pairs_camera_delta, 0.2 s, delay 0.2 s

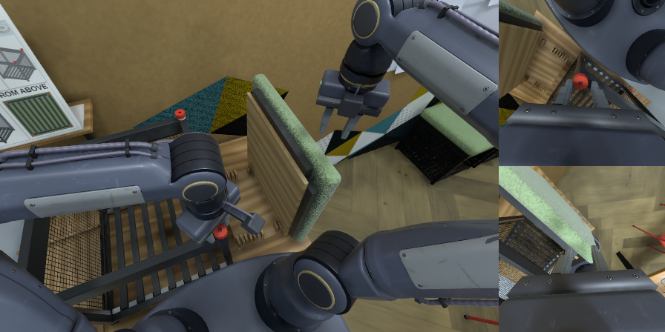R 182 -78 490, -1 55 83, 95 26 -16, 36. L -67 130 475, 0 58 82, -59 66 -46, 36. Base. Camera 881, 0 -58 -82

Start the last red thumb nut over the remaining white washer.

R: position x=+0 y=+0 z=+0 | L: position x=-67 y=-35 z=-18 rotation rx=+0.4 ry=-5.7 rz=-8.1 | base forward=+0 left=+0 turn_left=+0.0
